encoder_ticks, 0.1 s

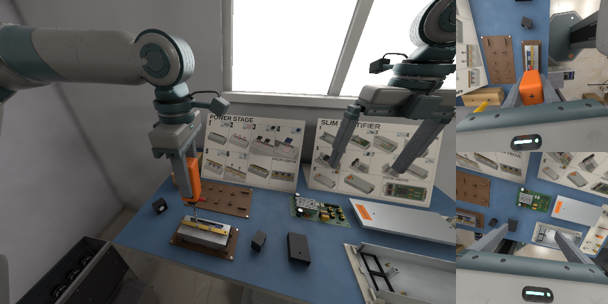R joints 133 49 -101 112 -56 100 -117, 473 -261 273, 0 0 -100, 0 -100 0, 128. L joints 129 39 -94 127 126 -88 -3, 401 144 220, 0 -1 -100, -100 -2 0, 42. Torso joints 584. Base. Camera 144 13 482, 84 13 -53, 15 -99 0
3566,2605,901,3318,1415,3190,718,128,3513,2487,976,3490,3480,1047,2019,42,584,0,0,2048

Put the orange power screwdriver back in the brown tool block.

3565,2606,901,3319,1414,3189,718,128,3532,2480,987,3393,3505,983,1947,32,584,0,0,2048
